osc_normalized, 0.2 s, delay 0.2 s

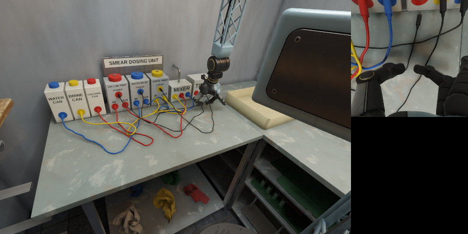R 625 -350 843, 23 -13 -96, -39 -92 4, 19, tips 0 -22 158, 30 124 157, 0 20 160, -30 125 157. Camera 119 391 1332, 59 -58 -56, -67 -74 7

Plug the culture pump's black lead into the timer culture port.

[-0.002, 0.003, -0.073, 0.005, 0.006, 0.008, 0.75, 0.000, 0.000, 0.000, 0.000, 0.000, 0.000, 0.000, 0.000, 0.000, 0.000, 0.000, 0.000]
